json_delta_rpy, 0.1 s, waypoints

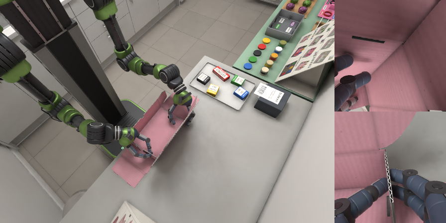R 575 -105 56, 87 7 -49, 8 -100 0, 0, tips 0 -8 144, 12 5 146, -12 5 146. L 585 110 32, 37 -61 -70, 91 40 13, 57, tips 0 32 145, 12 -53 145, -12 -31 146. Base. Camera 850 -193 844, -38 33 -87, 76 64 -9

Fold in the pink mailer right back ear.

{"right": {"position": {"x": 14.2, "y": 3.5, "z": -6.0}, "rotation": {"roll": 0.0, "pitch": 0.6, "yaw": -0.4}, "thumb": {"thumb_x": 0.0, "thumb_y": 26.2, "thumb_z": -16.1}, "index": {"index_x": 0.0, "index_y": -22.5, "index_z": -12.2}, "middle": {"middle_x": 0.0, "middle_y": -26.5, "middle_z": -15.4}}, "left": {"position": {"x": 20.8, "y": 3.7, "z": -8.1}, "rotation": {"roll": 0.9, "pitch": -1.2, "yaw": -0.1}, "grip": 0.48, "thumb": {"thumb_x": 0.0, "thumb_y": 4.8, "thumb_z": 0.0}, "index": {"index_x": 0.0, "index_y": 11.6, "index_z": 1.5}, "middle": {"middle_x": 0.0, "middle_y": -5.1, "middle_z": 0.0}}, "base": {"forward": 0.2, "left": 0.1, "turn_left": 0.0}}
